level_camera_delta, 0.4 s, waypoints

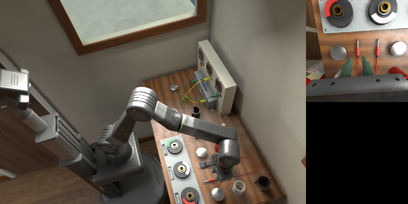R 134 993 311, -14 99 -4, -24 0 97, 26. Camera 1940, -12 79 60, 99 16 0

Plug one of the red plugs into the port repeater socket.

R489562500496508517500
